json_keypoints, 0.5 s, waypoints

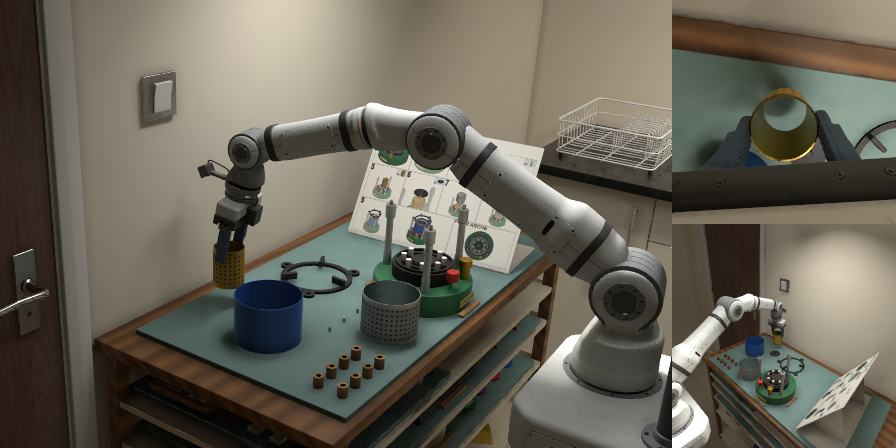R 802 137 127, 20 4 -98, 22 -97 0, 62. Base. Camera -226 1359 815, 50 -79 -36, -83 -55 5
{"arm": {"points": [778.1, 131.6, 244.5, 793.0, 176.7, 127.0, 811.2, 97.0, 127.2]}, "base": [0.0, 0.0, 0.000]}

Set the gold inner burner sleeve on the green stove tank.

{"arm": {"points": [629.7, 23.6, 290.8, 644.8, 66.3, 173.3, 662.0, -8.6, 173.4]}}
